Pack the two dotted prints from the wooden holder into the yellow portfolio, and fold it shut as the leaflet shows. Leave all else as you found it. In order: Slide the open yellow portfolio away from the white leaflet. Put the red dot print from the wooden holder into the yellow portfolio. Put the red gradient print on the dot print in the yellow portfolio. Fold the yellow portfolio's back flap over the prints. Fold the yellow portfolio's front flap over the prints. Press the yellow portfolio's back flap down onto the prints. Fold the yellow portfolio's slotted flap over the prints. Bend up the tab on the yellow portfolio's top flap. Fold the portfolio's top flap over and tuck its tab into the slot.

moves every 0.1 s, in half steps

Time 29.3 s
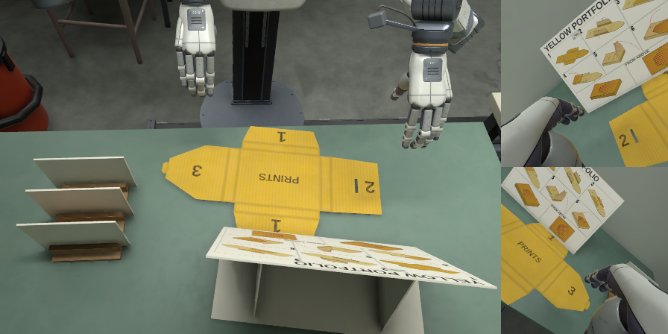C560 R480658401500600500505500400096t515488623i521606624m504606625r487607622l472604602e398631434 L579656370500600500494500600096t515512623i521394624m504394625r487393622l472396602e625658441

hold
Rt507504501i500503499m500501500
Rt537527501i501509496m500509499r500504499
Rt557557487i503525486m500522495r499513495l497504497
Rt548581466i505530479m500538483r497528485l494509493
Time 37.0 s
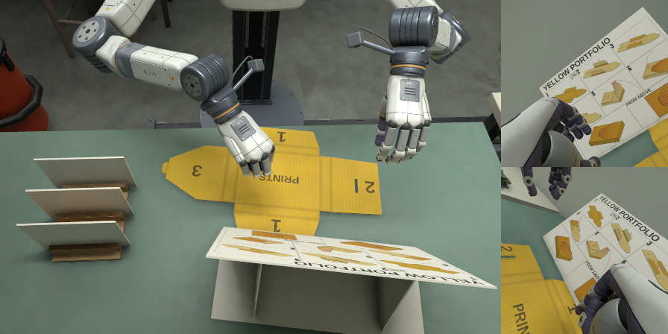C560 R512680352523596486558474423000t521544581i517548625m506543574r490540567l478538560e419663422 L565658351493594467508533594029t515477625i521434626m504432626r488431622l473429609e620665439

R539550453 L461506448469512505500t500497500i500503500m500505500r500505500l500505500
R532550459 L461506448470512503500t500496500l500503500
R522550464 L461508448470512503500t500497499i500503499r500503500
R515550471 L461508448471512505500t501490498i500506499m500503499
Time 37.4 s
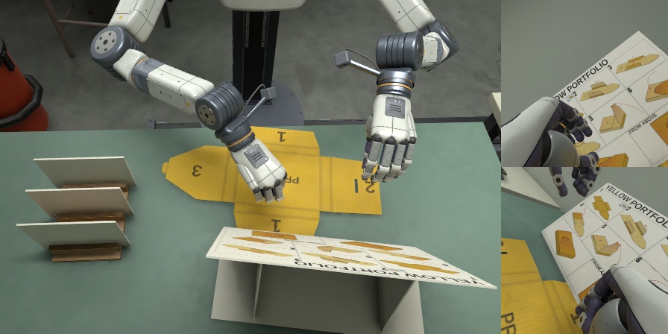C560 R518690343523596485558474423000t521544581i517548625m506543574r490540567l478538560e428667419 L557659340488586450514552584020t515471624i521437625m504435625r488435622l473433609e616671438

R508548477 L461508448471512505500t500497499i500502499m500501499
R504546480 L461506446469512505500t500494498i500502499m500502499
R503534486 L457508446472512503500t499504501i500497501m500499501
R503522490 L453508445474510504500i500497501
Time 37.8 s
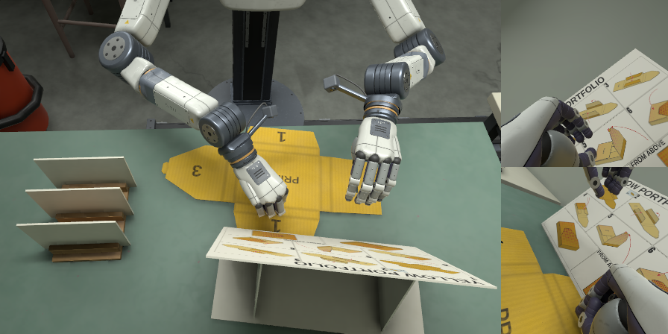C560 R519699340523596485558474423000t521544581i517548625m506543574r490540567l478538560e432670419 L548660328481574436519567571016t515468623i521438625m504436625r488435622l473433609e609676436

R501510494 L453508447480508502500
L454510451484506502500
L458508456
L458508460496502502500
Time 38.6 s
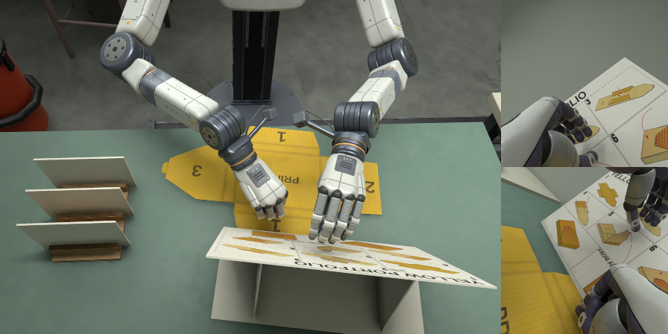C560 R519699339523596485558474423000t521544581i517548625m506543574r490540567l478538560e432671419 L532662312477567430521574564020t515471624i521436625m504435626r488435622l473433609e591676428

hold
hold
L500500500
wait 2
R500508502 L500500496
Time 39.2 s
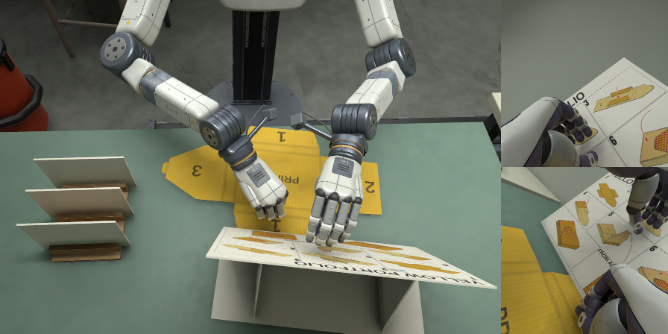C560 R519699339523596485558473423000t521544581i517548625m506543574r490540567l478538560e432671419 L531662312477567430521574564020t515471624i521436625m504435626r488435622l473433609e589676427

R500516504 L499500490
R500520502 L499500486
R500518500 L499500486
R500516500 L499500486
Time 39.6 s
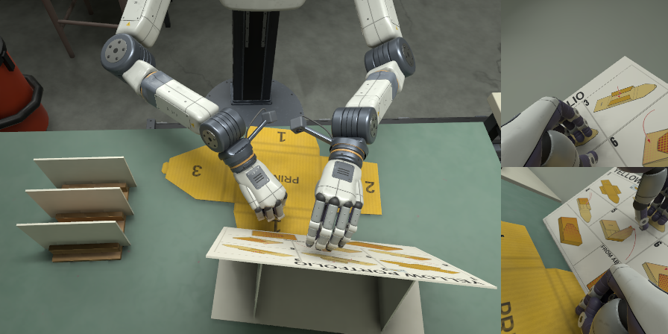C560 R519703340524596485558473423000t521544581i517548625m506543574r490540567l478538560e432673420 L531663309477567430521574564020t515471624i521436625m504435626r488435622l473433609e588674426

R500516500 L497500488
R500514500 L497500488
R500514500 L499500490
R500516500 L499500490
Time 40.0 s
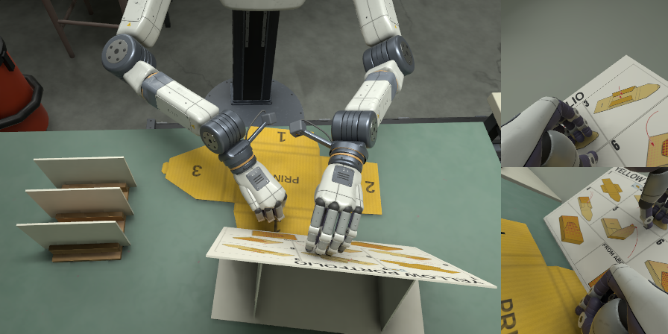C560 R519704340524596484558473423000t521544581i517548625m506543574r490540567l478538560e432673420 L531662307477567430521574564020t515471624i521436625m504436625r488435622l473433609e587672425

R500520500502500502500
Lm500499500
L501504494
hold
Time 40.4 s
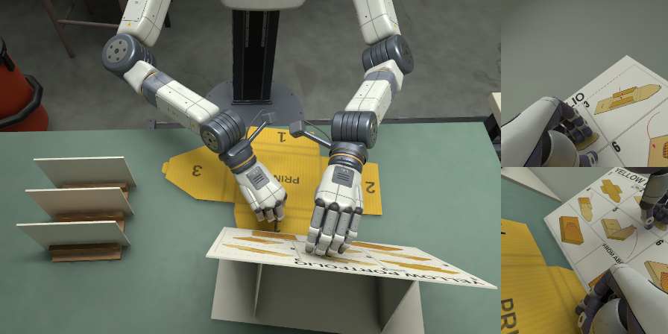C560 R519704340524596483558472423000t521544581i517548625m506543574r490540567l478538560e432674420 L531662307477567429521574564020t515471624i521436625m504436625r488436622l473433609e586672424

Lr500499500
hold
hold
R498528500 L501504494500500500500
R498534500
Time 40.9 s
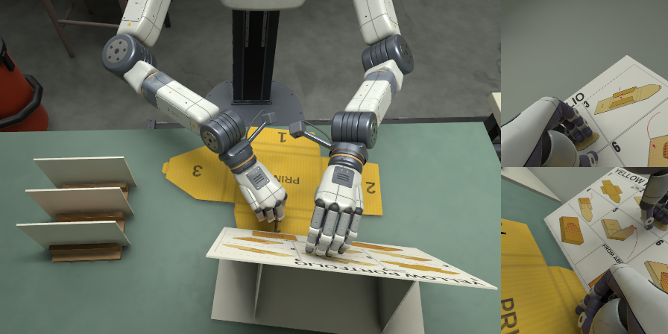C560 R519704340524596483558472424000t521544581i517549625m506543574r490540567l478538560e432674420 L531662307477567429521574563020t515471624i521436625m504437625r488436621l473433609e586672424

R498540500 L501504492m499498501
R498544500 L499506488
R498546498i500498499 L500506482r500498501
L500508476
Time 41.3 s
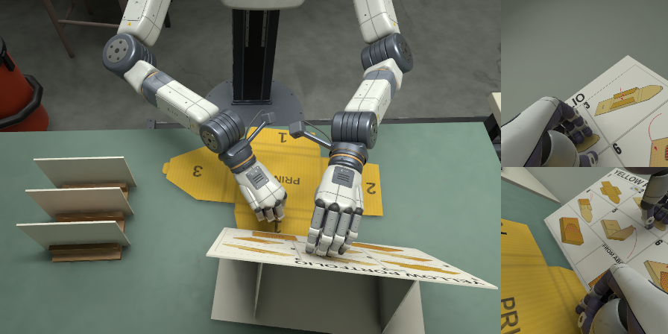C560 R519704340525595482558470424000t521544581i517550625m506543574r490540567l478538560e432674421 L531661306477567429521575563019t515471624i521436625m503438624r488437621l473433609e585671424

R498548496 L498508474m500496502
R497548494i500499500 L498508474m500495502r499496501
Ri501496499 L499508472
R497548492 L499510472m500493503r499494502
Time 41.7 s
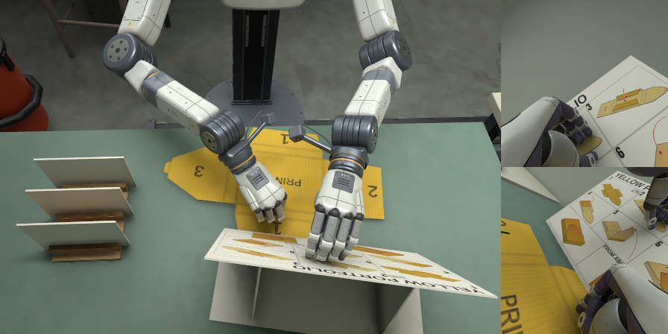C560 R519704339525595482558470424000t521544581i517552626m506543574r490540567l478538560e433674421 L530660303477566429521575563018t515471624i521436625m504439624r488437621l473433609e583668423

R497548492i501494498 L501512472m500492503
R497548492 L500512474r499494502
Ri501492497 L500512474m500491503
L500512476
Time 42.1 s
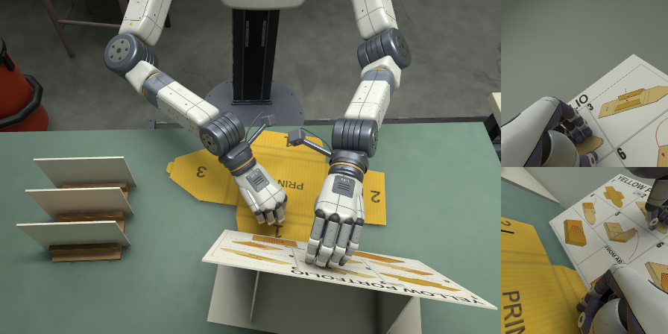C560 R520704338525595481558470424000t521544581i516554626m506543574r490540567l478538560e434674420 L530660301477566429521575563018t515471624i521437625m504438624r487436621l473433609e581666421

R496548496i501491497 Lm500490504r500494502
Ri502489497 Li500498501r500493502
R496548498i502488496 Lm500490504
Lm499490504
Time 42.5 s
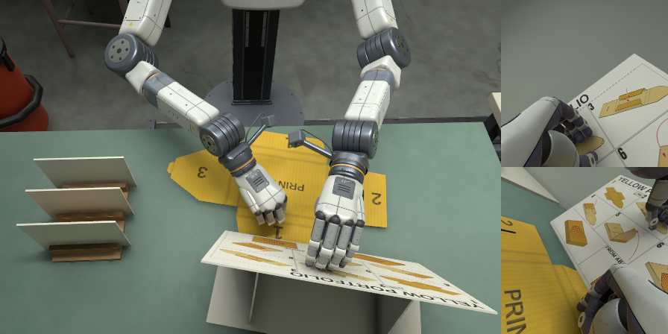C560 R520704338525595481558470424000t521544581i516555627m506543574r490540567l478538560e434674420 L530660300477566429521575563020t515471624i521436626m505437625r488434622l473433609e581665421

Ri502487496 Lm499490504
R496550500i502486495e502502500 L501516486m499490504
R496556500512500505500i503485495 Li500500499
R496560502515500507500i503481493 L501518486m499490503r500497502
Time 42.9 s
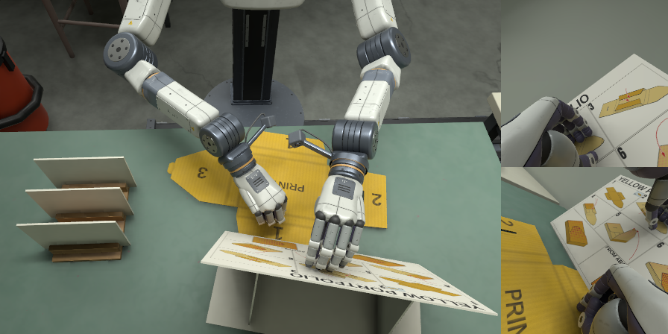C560 R520704338525595482558470424000t521544581i516554626m506543574r490540567l478538560e433673420 L530660300477566429521575563020t515471624i521435625m504436625r487432622l473433609e581665421

R494566503517500508500i504480493 L502520484m499490503r500498501
R493568507519500508500i503482493 L502522484r500499501
R493570509519500508500i504480492 L502524482i500500501r499500500
R493568511519500510500 L502526480
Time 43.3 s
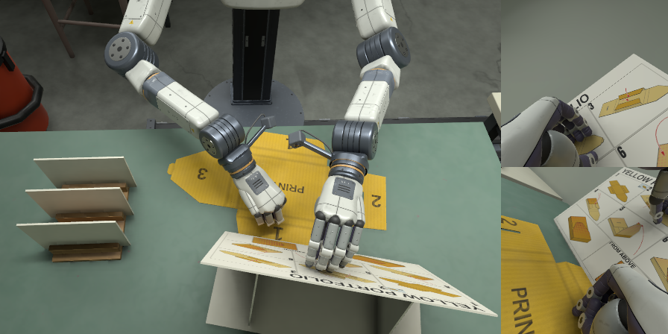C560 R520705339525596488558475422000t521543581i520544623m506543574r490540567l478538560e434673420 L530660300477566428521575562021t515471624i521435625m504434625r487432623l473433609e581665421

R493562511519500510500 L502528480r500502500
R487564509519502510500 L504528478
R485566509517502508500 L502528478m500493503r500502500
R485566511515500509500 L504530478
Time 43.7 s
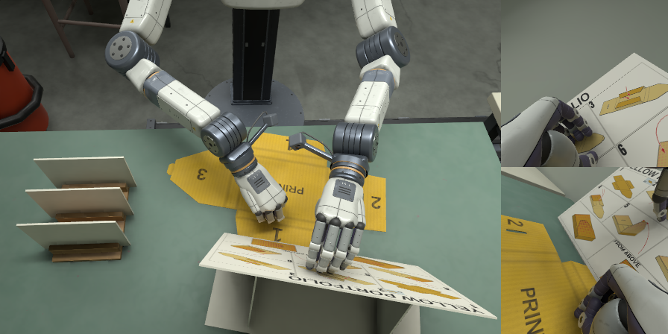C560 R519705341523597493558481421000t521544581i518543623m506543574r490540567l478538560e435672419 L530661299477565428521576562021t515471624i521435626m504434625r487435622l473433609e580665421

R487564511i502492496 L502528480m499494503r500501499
R489566513513500507500i502492496 L502528480
R489566513i502490496 L502528478m499494504
hold
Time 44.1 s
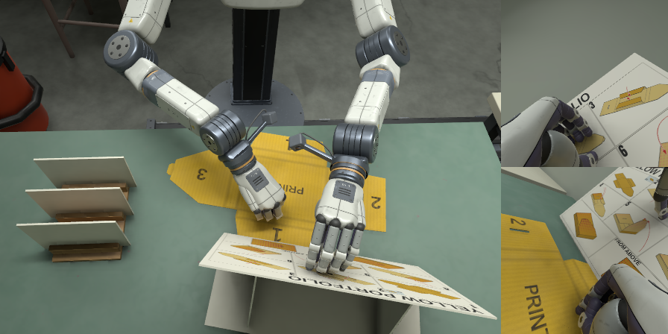C560 R518705343522597495558483421000t521544581i517549625m506543574r490540567l478538560e434671419 L530660299477565428521576562020t515471624i521436626m504436624r487435621l473433609e580664421

hold
R493566505i502488495
hold
Ri502487495 Li500499500
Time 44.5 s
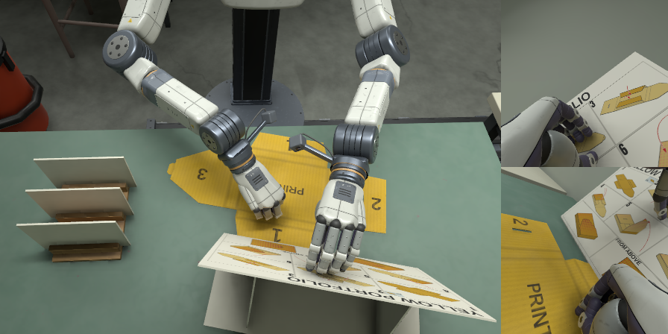C560 R518705343522597495558483421000t521544581i517547624m506543574r490540567l478538560e434671419 L530661299477565428521576562020t515471624i521436626m504436625r487435621l473433609e580664421

R494566503i502489495 Lm499492504
hold
Ri502491496
Ri501493497
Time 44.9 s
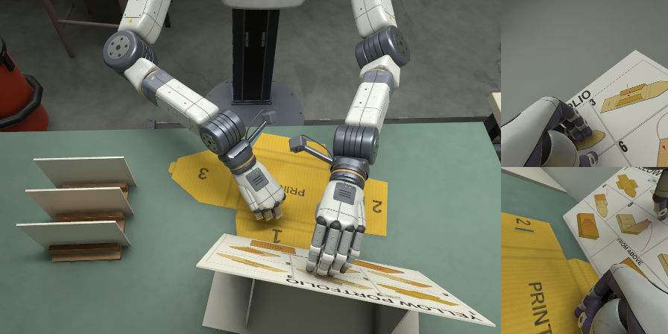C560 R518705343522597495558483421000t521544581i518544623m506543574r490540567l478538560e434671419 L531661298477566428521575562021t515471624i521435626m504435626r487435621l473433609e579664421

hold
Ri502492496
Ri501495498 Lm500494502
Ri500493497
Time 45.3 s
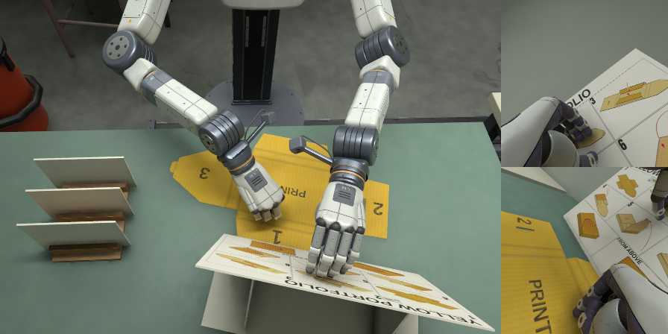C560 R518705343522597496558483420000t521544581i519543623m506543574r490540567l478538560e434671419 L531662298477566428521575563021t515471624i521435626m504434626r487435621l473433609e579664420

Ri498496498 Lm500495502
Ri500495498
L499516488
Lm500498501
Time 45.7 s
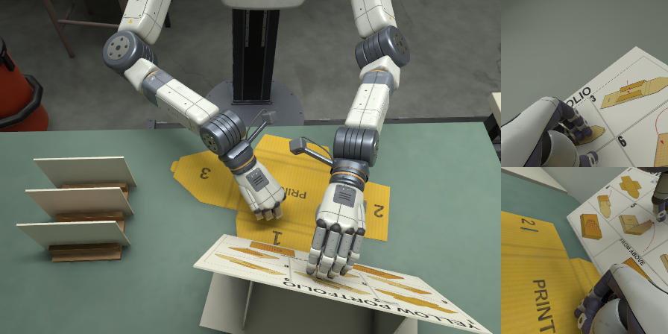C560 R519705343522598496558484421000t521543581i518543623m506543574r490540567l478538560e434671419 L531662298477566429521575563022t515471624i521435626m504433627r487435621l473433609e579663420

Ri500497499
Lm500499500
Ri500498499 Lm499500500
Lm499500499
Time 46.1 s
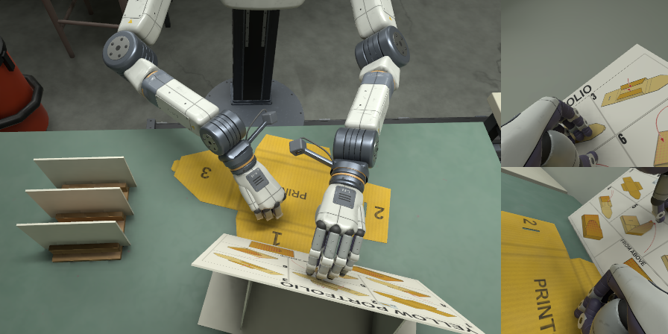C560 R519705343522598496558484421000t521543581i518543623m506543574r490540567l478538560e434671419 L531663298477567429521575563022t515471624i521435626m504433627r487435621l473433609e579663420

Ri499500500 Lm500501499
Lm500501499
R492558503 L500504498m501502500
R494552503i499501500 L503498506t500501500i500499500m501500500r500498500l500499500
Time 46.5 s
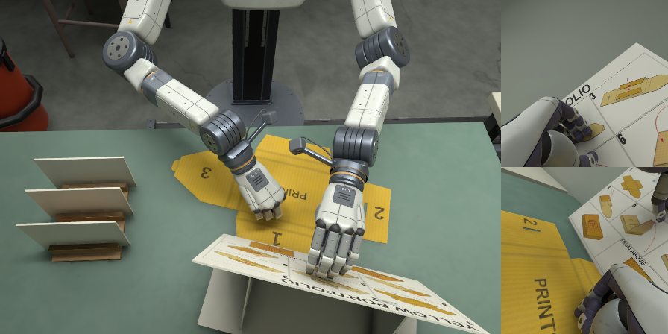C560 R518705343522598496559484420000t521543581i518544623m506543574r490540567l478538560e434671419 L531663298477567429521575563021t515471624i521435626m504435626r487435621l473433609e579664421

R494536503 L510484525t500513500i500487500m500489500r500486500l500487500e537518510
R496514502i498502501 L516470546502500498500t500525500i500475500m500480500r500476500l500476499e557522517
R496492500i498503501 L526468563510500497500t500533500i500467500m500473501r500467500l498471496
R500470500 L538484568519498494500t501527499i500473498m500471499r500474500l500478493
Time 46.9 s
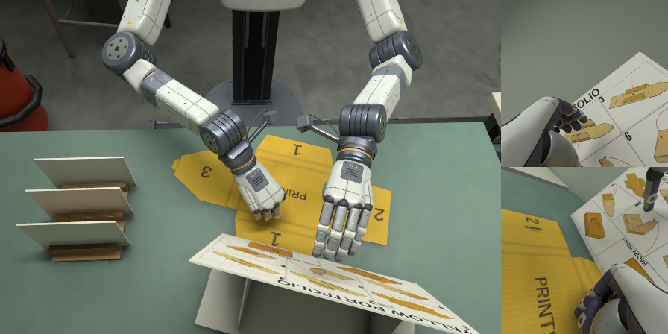C560 R518704343519598499559488420000t521543581i518545624m506543574r490540567l478538560e434670419 L535657308478570432522571567080t514501625i521403627m504409627r487404622l471405607e589668424

R498452500i498503501 L546502569529498493500t501517498m500479499r500483499l500488495
R492442503500502502500i499502501 L552518567535500489500i500495498l501494497
R475448510498506504500i500502501 L556526564537500487500t500503499
R458458518497510506500 L559528560539500488500
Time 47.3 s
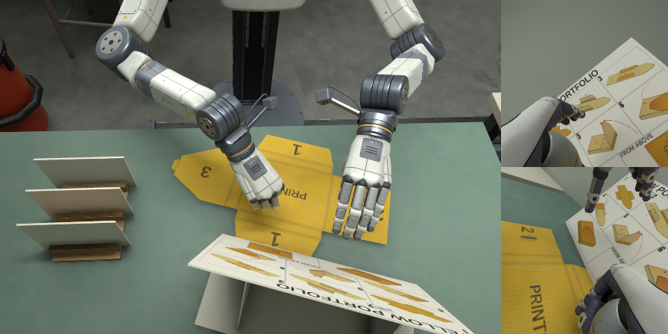C560 R515694344518598498557488419000t521544581i517548625m506543574r490540567l478538560e432666418 L546661322485585449525553581096t515512623i521398625m504394625r487393621l472396602e602666428

R439466524497514508500 L557528560539500488500
R429468531497518510500e436480520 L556528562539500488500
R422470535495520512500e433478524 L557532560539500488500
R424474535495520512500e435476526 L555532557537498489500
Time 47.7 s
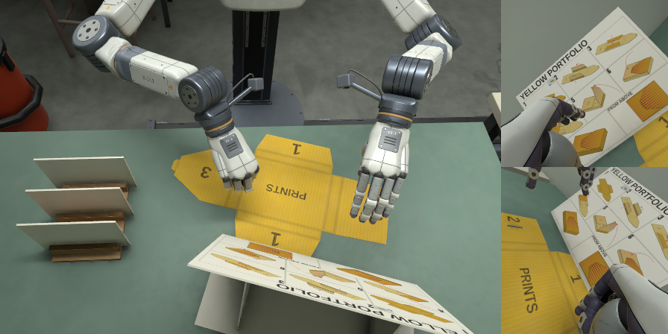C560 R500687350510599493547489412000t521544581i518547624m506543574r490540567l478538560e420662421 L557668335492596474528527592096t515512623i521398625m504394625r487393621l472396602e611662431

R429480531497518512500e445484525 L548546545533498491500
R439486524497514510500e458490522 L534562527527500493500
R456500518499510506500 L520578504519500494500
R475516510500506504500 L505586486
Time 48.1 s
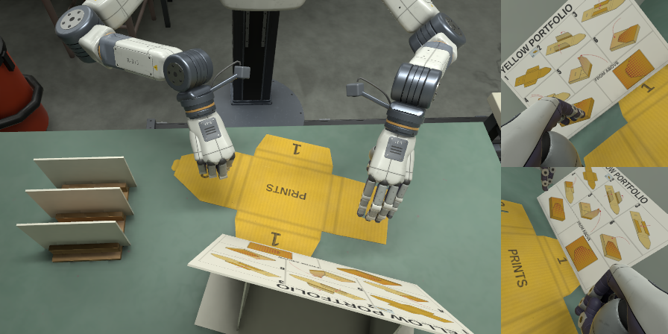C560 R489685355505599490539489409000t521544581i518547624m506543574r490540567l478538560e410660426 L564680340497599490529511595096t515512623i521398625m504394625r487393621l472396602e614663434

R489526505 L498576480
R496524502 L496554482
R500518500 L497528490i500496499
L498512496
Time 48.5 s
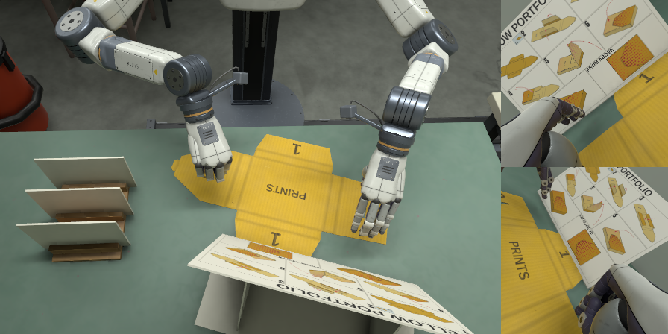C560 R488689355504599490539490408000t521544581i518547624m506543574r490540567l478538560e409662428 L563690337497599490529510595096t515512623i521396625m504394625r487393621l472396602e612667434

hold
R500500500
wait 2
Rt500501506i499508502m500500503
Rt498493527i498525505m499502518r500499511l500499504
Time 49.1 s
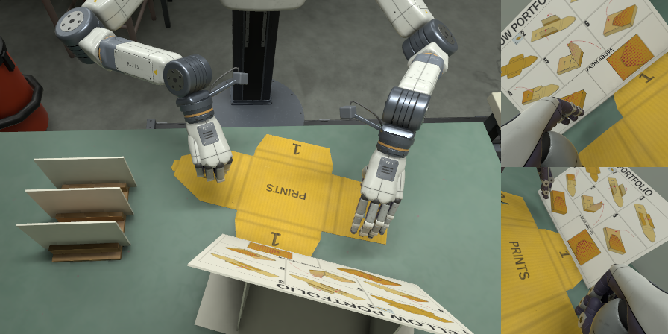C560 R488689355504599490539490408000t521544582i517548625m506543575r490540567l478538560e409662428 L563690337497599490529511595096t515512623i521394624m504394625r487393621l472396602e612668434

Rt496470542i499543503m498521541r498507535l500500524
Rt495452534i502548498m498554545r497542552l497522545
Rt496453514i503529497m499551529r496559541l494558539
Rt498474501i503512498r497554516l494560517
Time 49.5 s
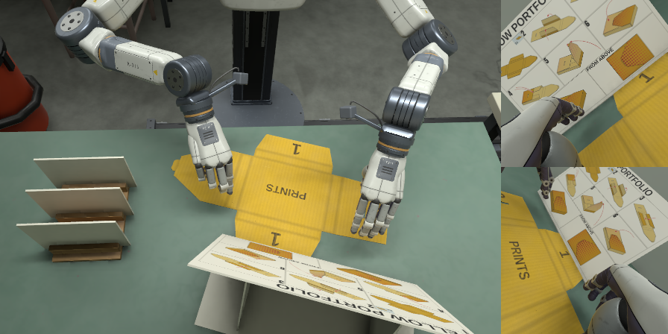C560 R488689355504599490539490408077t516500625i518596627m504589626r486576622l474563608e409662428 L563690337497599490529511595096t515512623i521394624m504394625r487393621l472396602e612668434

Rt500489498i503510497m500516499r501524502l498537497
Rt500495499m500511499r501512498l501512495
Rr502506499l500507496
Rm500503500
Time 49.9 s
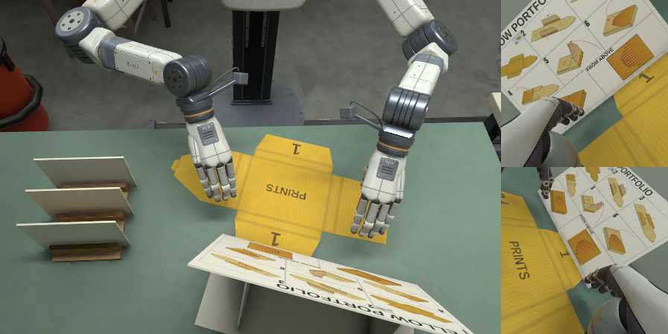C560 R488689355504599490539490408096t515488623i521605624m504606625r487605622l473601604e409662428 L563690337497599490529511595096t515512623i521394624m504394625r487393621l472396602e612668434

Rl499504498
Rl500501500
Rl500501500
hold
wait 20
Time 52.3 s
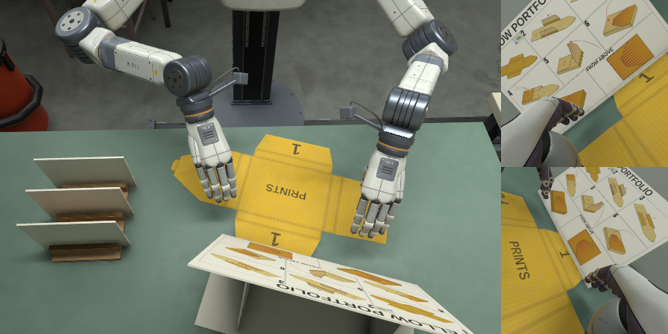C560 R488689355504599490539490408096t515488623i521606624m504607625r488606622l472603603e409662428 L563690337497599490529511595096t515512623i521394624m504394625r487393621l472396602e612668434

hold
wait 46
R500510500 L500510500
R500524500 L498524502
R498546500 L498544502e503514506
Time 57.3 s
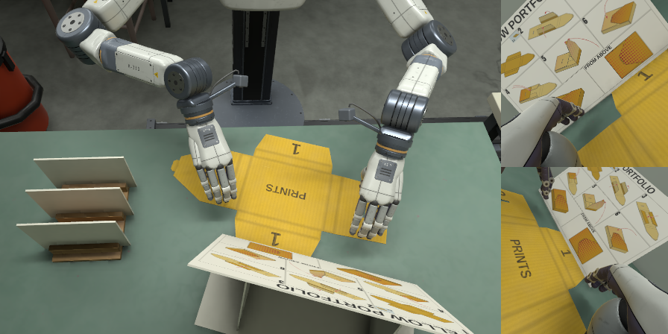C560 R488692355504599490539489409096t515488623i521606624m504607625r488606622l472603603e409663428 L563693338497599490529511595096t515512623i521394624m504394625r487393621l472396602e612669434

R496560500 L496556502
R496560500 L498556500
R498552498500500498500 L498550500
R498540500 L498538500
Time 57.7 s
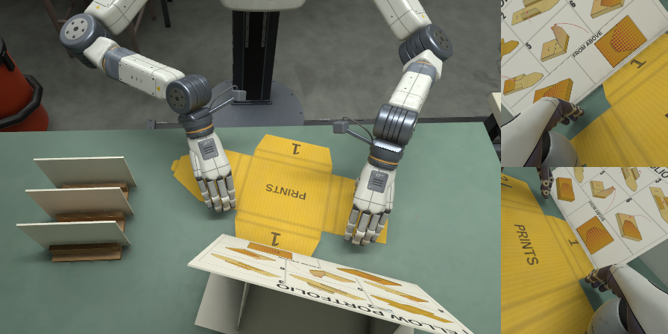C560 R488703355504599490539489408096t515488623i521606624m504607625r488606622l472603603e409668430 L562703338497599490529511595096t515512623i521394624m504394625r487393621l472396602e612673436

R500530500 L498530502
R500518502 L500518502
L502520500502500500500
hold
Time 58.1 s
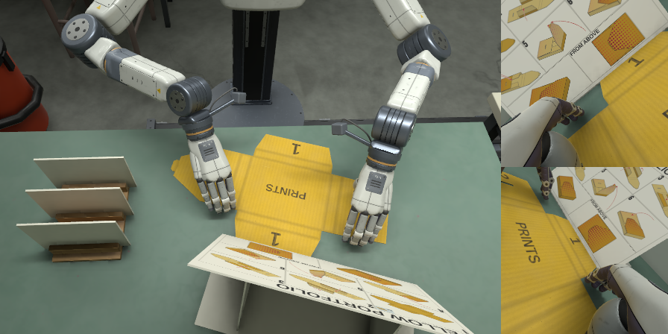C560 R488704355504599491539490408096t514488623i521606624m504607625r488606622l472603603e409669430 L562704338497600491529510595096t514512623i521394624m504394625r487393621l472396602e611673436

R498518500 Lt502500500
hold
Rt502500500 L502518502t503500500
L501518506
R496518504 L501518512t503500500
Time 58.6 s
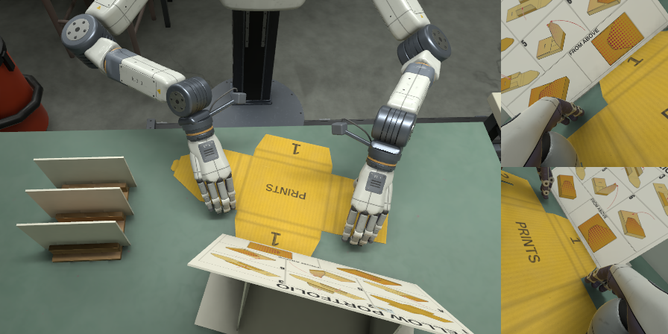C560 R488704355504600491539490408096t515487623i521606624m504607625r488606622l472603603e409669430 L562704338497600491529509595096t513511623i521394624m504394625r487393621l472396602e611673435

R493518507 L500518524t504500500
R491518511 L497518534t505502500
R489518513t501499500e483500514 L494520542t505504499
R486518517 L494520544t506504499
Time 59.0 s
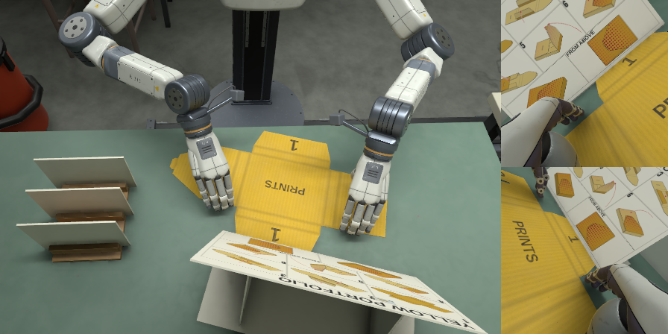C560 R486704357504600492539491408096t516488623i521606624m504607625r488606622l472603603e407668431 L561704345497600491529509595096t513510623i521394624m504394625r487393621l472396602e614675438

R484518519 L494518546
R486516521 L494518546t506503499
R486518519 L494518546t505501499
R486518517t499499499 L494518544t506499500
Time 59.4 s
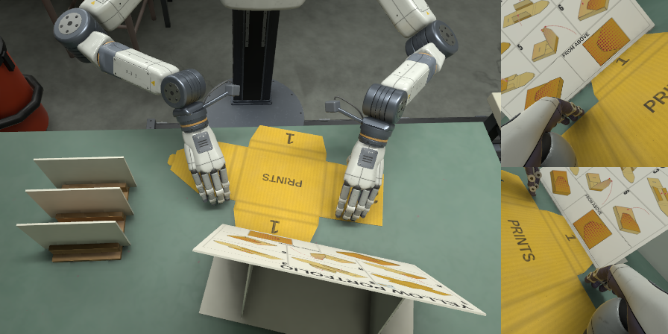C560 R484704361504600491539490408096t517489624i521606624m504607625r488606622l472603603e404668433 L560704353497600491529510595096t516511622i521394624m504394625r487393621l472396602e619676443

R489518513 L494518542t506497501
R489518511 L495518536t504497501
Rt498500500 L496518524
R494518503t498501500 L499520514
